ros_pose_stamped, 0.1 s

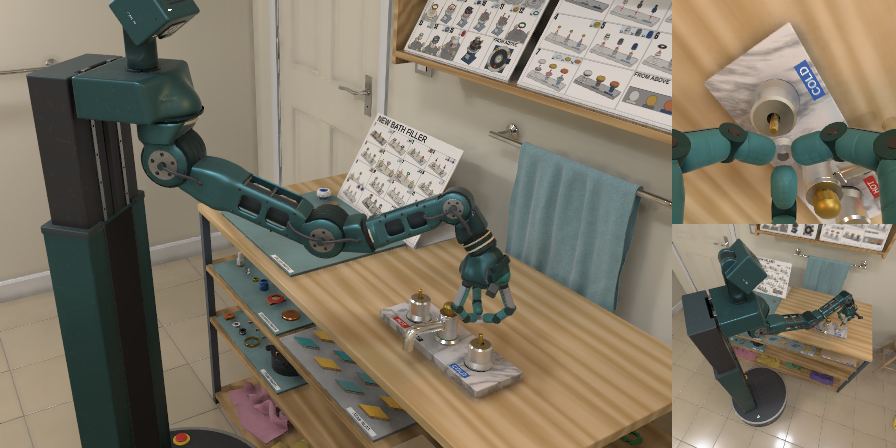R 714 6 133, 0 0 -100, -95 30 0, 14, tips 0 -16 136, 13 7 136, -13 8 137. Base. Camera 736 -1223 899, -23 88 -42, 97 26 1
pose: {position: {x: 0.7143, y: 0.0059, z: 0.1327}, orientation: {x: -0.592, y: 0.806, z: 0.001, w: 0.000}}
gripper: {position: 0.0139}
thumb: {thumb_x: 0.0000, thumb_y: -0.0156, thumb_z: 0.1358}
index: {index_x: 0.0128, index_y: 0.0074, index_z: 0.1364}
middle: {middle_x: -0.0133, middle_y: 0.0077, middle_z: 0.1365}
base: {forward: 0.0000, left: 0.0000, turn_left: 0.000}

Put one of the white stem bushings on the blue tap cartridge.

pose: {position: {x: 0.7227, y: 0.0128, z: 0.1256}, orientation: {x: -0.597, y: 0.802, z: 0.001, w: 0.000}}
gripper: {position: 0.0000}
thumb: {thumb_x: 0.0000, thumb_y: -0.0109, thumb_z: 0.1323}
index: {index_x: 0.0068, index_y: 0.0054, index_z: 0.1324}
middle: {middle_x: -0.0101, middle_y: 0.0055, middle_z: 0.1343}
